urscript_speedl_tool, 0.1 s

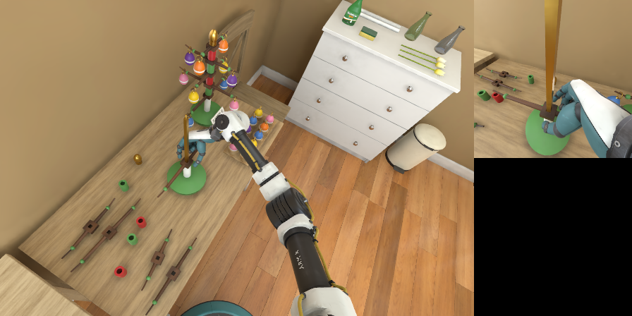R -48 766 452, -24 84 -48, -88 1 47, 30, tips 15 16 124, 15 78 126, 6 43 74, -10 41 64, -21 39 59. Base. Camera 904, 14 84 52, 99 -16 0

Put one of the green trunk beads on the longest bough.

speedl(in_tool([-0.012, 0.009, -0.111, -0.04, -0.04, 0.02]), a=5)
rq_move(174)
set_thumb([0.000, 0.000, 0.000])
set_index([0.000, 0.000, 0.000])
set_middle([0.000, 0.000, 0.000])
set_ring([0.000, 0.000, 0.000])
set_little([0.000, 0.000, 0.000])
set_base([0.000, 0.000, 0.00])
